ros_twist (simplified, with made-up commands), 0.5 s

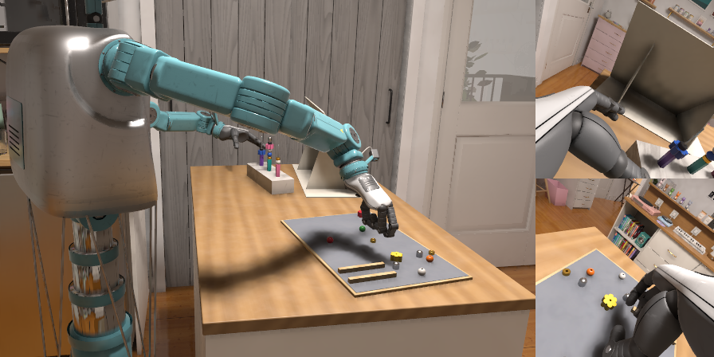R 451 -581 56, 17 -4 -99, -24 -97 0, 20, tips 17 22 107, 17 72 108, 6 43 74. L 635 193 95, -8 -92 -37, -99 4 12, 96, tips 15 12 123, 21 -106 124, 4 -106 125. Base. Camera -360 -1256 463, 57 77 -27, 81 -59 2

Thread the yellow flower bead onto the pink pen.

right_twist: {linear: {x: -0.015, y: -0.062, z: -0.030}, angular: {x: 0.00, y: 0.00, z: -0.31}}
right_gripper: {position: 0.020}
right_thumb: {thumb_x: 0.000, thumb_y: 0.000, thumb_z: 0.000}
right_index: {index_x: 0.000, index_y: 0.000, index_z: 0.000}
right_middle: {middle_x: 0.000, middle_y: 0.000, middle_z: 0.000}
left_twist: {linear: {x: 0.000, y: 0.000, z: 0.000}, angular: {x: 0.00, y: 0.00, z: 0.00}}
left_gripper: {position: 0.096}
left_thumb: {thumb_x: 0.000, thumb_y: 0.000, thumb_z: 0.000}
left_index: {index_x: 0.000, index_y: 0.000, index_z: 0.000}
left_middle: {middle_x: 0.000, middle_y: 0.000, middle_z: 0.000}
cmd_vel: {linear: {x: 0.000, y: 0.000}, angular: {z: 0.000}}
